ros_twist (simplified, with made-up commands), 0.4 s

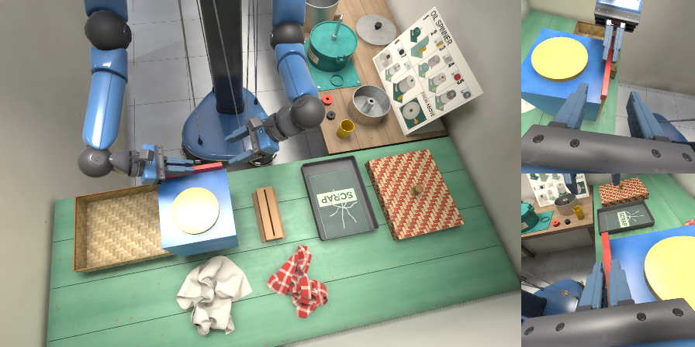R 626 -31 1063, -18 84 -51, 98 21 0, 11. L 598 96 1126, 16 -77 -62, -98 -21 0, 56. Base. Camera 923 143 1805, -36 4 -93, -2 100 5

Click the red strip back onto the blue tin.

right_twist: {linear: {x: -0.002, y: -0.001, z: -0.028}, angular: {x: 0.00, y: 0.00, z: 0.00}}
right_gripper: {position: 0.000}
left_twist: {linear: {x: 0.000, y: 0.000, z: 0.000}, angular: {x: 0.00, y: 0.00, z: 0.00}}
left_gripper: {position: 0.056}
cmd_vel: {linear: {x: 0.000, y: 0.000}, angular: {z: 0.000}}
